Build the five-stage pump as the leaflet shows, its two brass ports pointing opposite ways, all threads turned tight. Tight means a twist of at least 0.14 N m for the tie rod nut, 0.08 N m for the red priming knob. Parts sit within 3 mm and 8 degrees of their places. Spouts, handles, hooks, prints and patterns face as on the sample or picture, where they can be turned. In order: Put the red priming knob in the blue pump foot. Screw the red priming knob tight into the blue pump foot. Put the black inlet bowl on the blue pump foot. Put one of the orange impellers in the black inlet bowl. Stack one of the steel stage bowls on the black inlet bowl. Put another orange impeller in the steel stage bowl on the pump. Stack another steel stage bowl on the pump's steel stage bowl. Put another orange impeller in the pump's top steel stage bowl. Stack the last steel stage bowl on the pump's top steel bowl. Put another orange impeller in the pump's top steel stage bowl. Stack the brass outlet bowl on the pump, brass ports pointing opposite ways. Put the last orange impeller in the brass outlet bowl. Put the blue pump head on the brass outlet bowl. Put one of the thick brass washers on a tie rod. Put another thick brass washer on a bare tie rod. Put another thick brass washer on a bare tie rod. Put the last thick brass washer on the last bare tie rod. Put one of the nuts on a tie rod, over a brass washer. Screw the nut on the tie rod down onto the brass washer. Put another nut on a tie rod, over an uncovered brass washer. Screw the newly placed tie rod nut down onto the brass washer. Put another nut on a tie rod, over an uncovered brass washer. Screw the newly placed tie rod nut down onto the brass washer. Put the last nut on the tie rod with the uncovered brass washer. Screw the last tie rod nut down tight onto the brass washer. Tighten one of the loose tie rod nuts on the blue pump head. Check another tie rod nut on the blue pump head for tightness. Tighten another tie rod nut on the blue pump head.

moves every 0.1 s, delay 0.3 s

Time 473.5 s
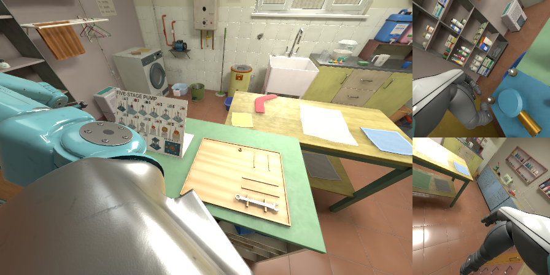C545 R631581193500600500592500539096t515488623i521606624m504606625e573541120 L342607360490597479591500458010t518471606i517435608m507457574e392520301 E553545

hold
hold
hold
hold
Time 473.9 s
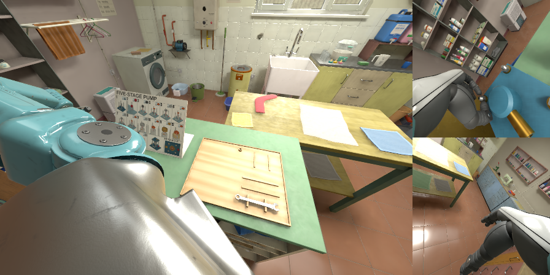C545 R631581192500600500592500539096t515488623i521606624m504606625e573541120 L342612360490597479591500458010t518471606i517435608m507457574e392523303 E553545

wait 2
Lt500495500i501505500
hold
Li501505500
Li500505500
Lt500499500i500503500
Lt500498500i500500499
Lt500497500i500499499
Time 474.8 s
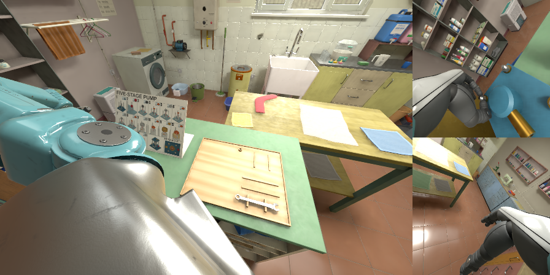C545 R631581192500600500592500539096t515488623i521606624m504606625e573541120 L342612360490597479591500458004t518467606i518439608m507457574e392523303 E553545

Lt500501499i500501499
Lt501491494i502512494m500500499
Lt502490494i503514493m500500497
hold
Lt501488494m500500497
